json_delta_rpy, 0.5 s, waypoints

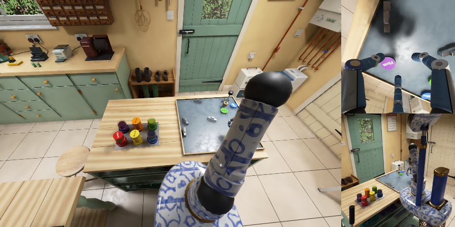R 408 -315 94, -1 0 -100, 100 8 -1, 68, tips 0 -42 146, 37 21 146, -36 21 146. Base. Head -4 50. Camera 17 145 742, 64 -5 -77, -8 -100 0

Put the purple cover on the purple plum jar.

{"arm": {"position": {"x": -9.4, "y": -55.9, "z": -20.8}, "rotation": {"roll": -0.5, "pitch": 0.1, "yaw": 3.3}, "thumb": {"thumb_x": 0.0, "thumb_y": -0.2, "thumb_z": 0.0}, "index": {"index_x": 0.3, "index_y": 0.3, "index_z": 0.0}, "middle": {"middle_x": -0.3, "middle_y": 0.1, "middle_z": 0.0}}}
